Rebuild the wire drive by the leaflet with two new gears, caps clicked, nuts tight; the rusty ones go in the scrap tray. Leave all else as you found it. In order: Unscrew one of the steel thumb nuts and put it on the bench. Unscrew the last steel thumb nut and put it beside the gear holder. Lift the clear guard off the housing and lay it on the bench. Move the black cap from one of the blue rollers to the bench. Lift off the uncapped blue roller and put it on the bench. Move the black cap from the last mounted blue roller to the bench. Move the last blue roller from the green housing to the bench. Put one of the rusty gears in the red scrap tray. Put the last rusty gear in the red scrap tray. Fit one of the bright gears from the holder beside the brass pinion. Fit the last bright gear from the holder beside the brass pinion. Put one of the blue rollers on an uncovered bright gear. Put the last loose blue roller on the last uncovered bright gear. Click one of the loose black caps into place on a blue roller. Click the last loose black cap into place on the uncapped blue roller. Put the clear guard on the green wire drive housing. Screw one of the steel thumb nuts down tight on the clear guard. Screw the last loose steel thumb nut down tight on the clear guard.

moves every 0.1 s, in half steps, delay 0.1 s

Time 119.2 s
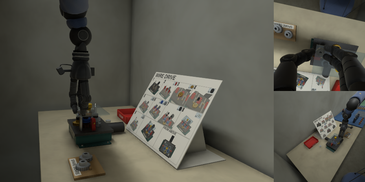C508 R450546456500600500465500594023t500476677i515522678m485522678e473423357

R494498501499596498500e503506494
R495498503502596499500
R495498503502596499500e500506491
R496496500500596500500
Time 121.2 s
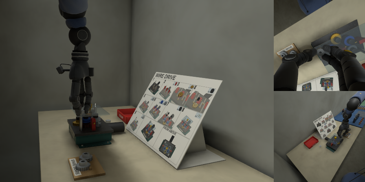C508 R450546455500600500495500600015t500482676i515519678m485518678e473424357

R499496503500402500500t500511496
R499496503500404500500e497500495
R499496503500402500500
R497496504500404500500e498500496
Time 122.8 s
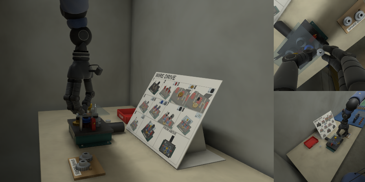C508 R450546457500600500475500403014t500481676i515518677m485518677e472421359

R494496501500404500500
R496496500500402500500e498498496
R496496500500402500500
R495496498500402500500e497500495
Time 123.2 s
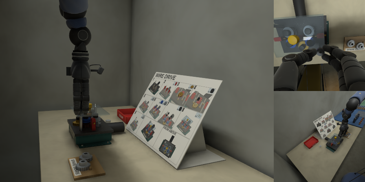C508 R450546457500600500537500407014t500481676i515518677m485518677e472420360

R495498498500404500500
R495496498498404501500e499500494
R496496497498404501500
R496496497500404500500t500508497i500495498m500494498e496500493
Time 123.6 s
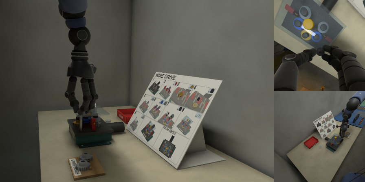C508 R449546457500600500592500460014t500482676i515518677m485518677e472419360

R496496497500402500500t500502499i500498499m500498499
R497496499500406500500t500499500i500501500m500501500e498500492
R497498499500438500500t500498500i500502500m500502500
R498498501500482500500t500498500i500502500m500502500
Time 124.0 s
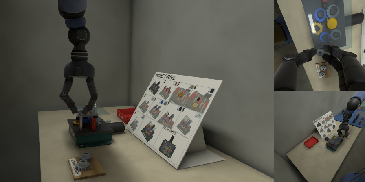C508 R449546456500600500598500521018t500480677i515520678m485520678e471419359

R498498501500532500500m500502500
R497498504500572500500t500499500e501506497
R497498504500592500500i500499500m500499500
R497496504500596500500t500499500m500499500e502508495
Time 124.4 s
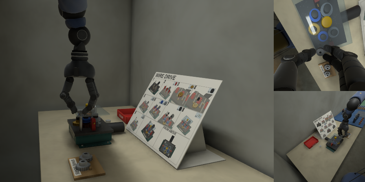C508 R449546457500600500598500479021t500478677i515521678m485521678e472419359

R499498503500596500500t500499500
R499498503499596498500t500499500i500501500m500501500e503504496
R499498503499596498500i500501500
R497496504499596498500t500499500e502504495
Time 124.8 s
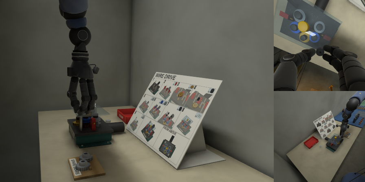C508 R450546457500600500562500421022t500477677i515521678m485521678e472420360

R499498503500598500500
R499496503500596500500i500501500e502506490
R500498500500596500500
R498498501499598498500e502504495
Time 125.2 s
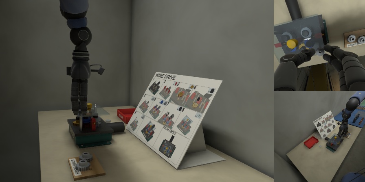C508 R450546457499600500495500400023t500476677i515522678m485522678e472421359

R498498501499598498500
R501496502501600497500m500501500e500508491
R500498500502598499500
R499498498500598500500e502508490
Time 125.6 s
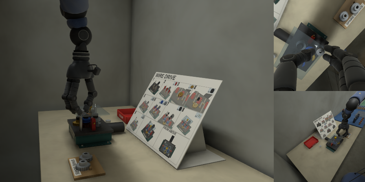C508 R451546457500600501430500429023t500476677i515522678m485522678e472422358

R499498498500596500500
R497498499499596498500e502506495
R496498497500596500500
R497496499500598500500e500506491
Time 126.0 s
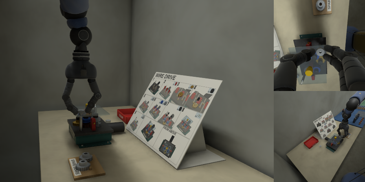C508 R451546456500600501400500490024t500476677i515522678m485523678e473423358

R497498499500598500500
R497498499499596498500e501504497
R496498497500596500500
R495496498500596500500e500506491
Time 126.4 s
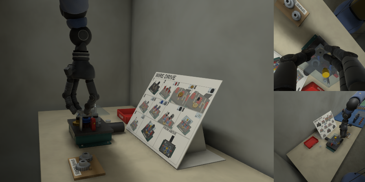C508 R451546456500600500418500558024t500476677i515522678m485523678e473423357

R495498498500596500500
R496498500500596500500e500506496
R496498500500598500500
R494496501500596500500e500506496
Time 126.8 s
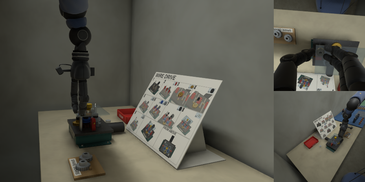C508 R450546456500600500476500597024t500476677i515522678m485523678e473424357

R494498501500596500500
R495498503500596500500e502506495
R496498502500596500500
R496496502499594498500t500502500i500499500m500499500e502504495
